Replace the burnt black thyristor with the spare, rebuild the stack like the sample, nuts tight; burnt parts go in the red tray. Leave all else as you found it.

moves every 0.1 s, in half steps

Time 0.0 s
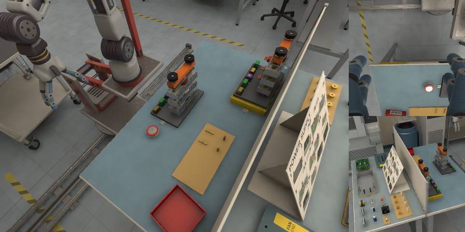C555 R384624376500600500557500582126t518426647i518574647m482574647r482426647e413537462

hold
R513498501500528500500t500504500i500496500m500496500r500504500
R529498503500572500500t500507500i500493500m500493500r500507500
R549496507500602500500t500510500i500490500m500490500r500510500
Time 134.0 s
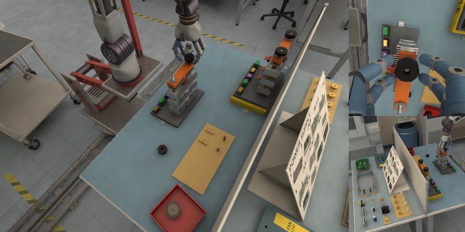C555 R501623411501600500595499468040t519472647i518528647m482528647r482472647e422537458

R500500500500372500500
R500500500500372500500
R500500500500372500500
R500500500498372499500
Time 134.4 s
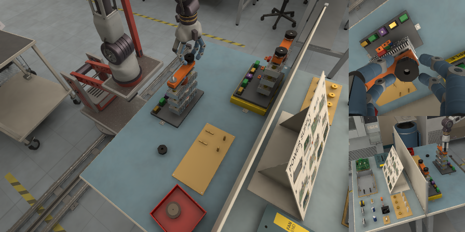C555 R501623411500600500584500555040t519472647i518528647m482528647r482472647e422537457

R500500500498374499500
R500500500500374500500
R502500501500372500500t500502500i500498500m500498500r500502500
R500500500500372500500t500506500i500494500m500494500r500506500
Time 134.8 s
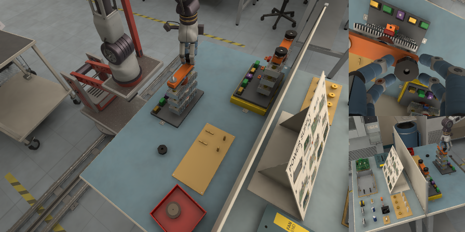C555 R501623411500600500509500600038t519473647i518527647m482527647r482473647e422537457

R500500500500380500500t500509500i500491500m500491500r500509500
R500500500500422500500t500505500i500490500m500489500r500510500
R500500500500476500500t500506500i500495500m500494500r500505500
R500500500500544500500t500501500m500499500
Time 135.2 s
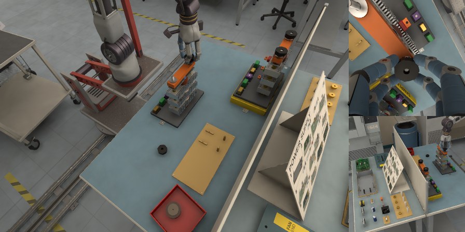C555 R501623411500600500469500595022t519481647i518518647m482518647r482481647e422537457

R500502500500596500500t500509497i500489496m500489496r500511496
R500500500500622500500t500516493i500478490m500478490r500522490
R500500500500628500500t500520491i500474487m500473487r500526487
R500500500500628500500t499520491i500474487m500474487r500526487
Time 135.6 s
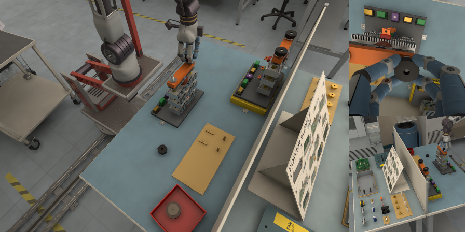C555 R501624411500600500550500587015t519484646i518515645m482515646r482485645e422537457

R500498500500628500500t499518492i500475488
R500498500500628500500r500524489
R500498500500628500500i500477489m500476488r500523489
R500498500500628500500t499517492
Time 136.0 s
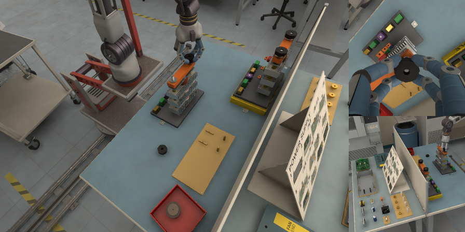C555 R501624411500600499599500515015t519484646i518515645m482515645r482485645e422537457

R499498502500628500500
R499498502500628500500
R499498502501628498500
R500498500501628498500
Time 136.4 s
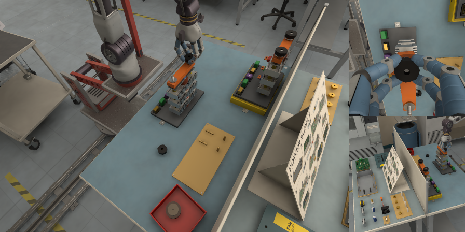C555 R501624411500600499574499432015t519485645i518515645m482515645r482485645e422537457

R500498500502628501500
R500498500502628501500
R499498502500628500500
R499498502500628500500
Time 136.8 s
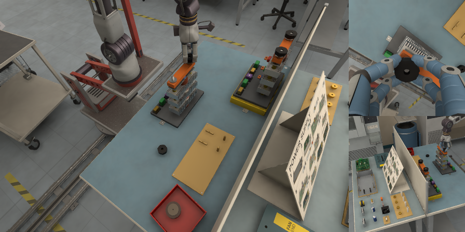C555 R501624411500600500493500400015t519485645i518515645m482515645r482485645e422537457

R502498501500628500500
R502498501500628500500
R500498500500628500500
R500498500500628500500
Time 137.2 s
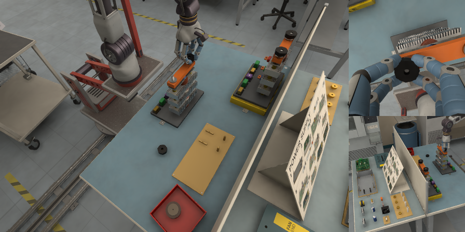C555 R501624411500600500418500443014t519484645i518515645m482515645r482485645e422537457

R500498500500628500500t499513495i500482493m500482492r500517493
R502498501500628500500t500504498i500494498m500494498r500506498
R502498501500620500500t500499500i500501500m500501500r500499500
R500498500500578500500
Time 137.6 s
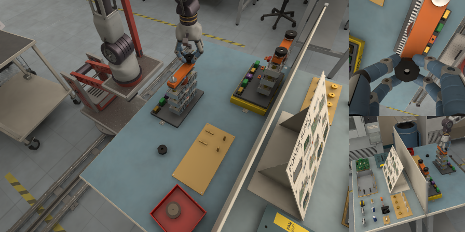C555 R501624411500600500403500525018t519483646i518517646m482517646r482484646e422537457

R500498500500532500500t500499500
Ri500500499m500500499r500499500
Rt500497500i500502500m500502500r500498500
Rt499492500i500507500m500508500r500492500
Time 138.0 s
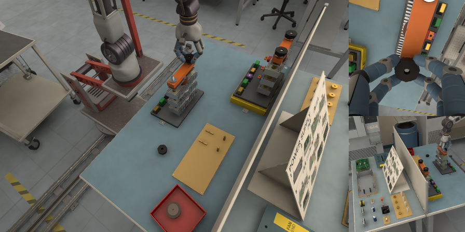C555 R501624411500600500405500530022t519481646i518518646m482519646r482482646e422537457

Rt499489500i500511500m500511500r500488500
Rt499493501i500512501m500509501
R500500500500468500500i500506501m500504501r500495501
R500502500500420500500i500501501
